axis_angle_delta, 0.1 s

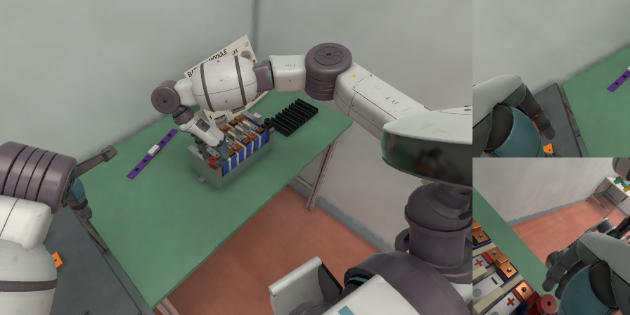R 681 110 160, -1 2 -100, -82 -57 -1, 31, tips 22 32 153, 34 84 155, 8 84 154. L 541 480 348, 1 0 -100, -93 -36 0, 11, tips 22 -36 153, 23 -81 155, 9 -54 93. Base. Camera 101 331 850, 58 -32 -75, -50 -87 -2

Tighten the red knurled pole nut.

right position: 0.0 -0.1 -0.2; rotation: -0.08 -0.05 1.00 11.6; gripper: 3.2; thumb: 0.0 0.0 0.0; middle: 0.0 0.0 0.0
left position: 0.0 -0.1 0.0; rotation: -0.75 -0.62 -0.24 0.1; gripper: 1.1; thumb: 0.0 0.0 0.0; index: 0.0 0.0 0.0; middle: 0.0 0.0 0.0
base: 0.0 0.0 0.0
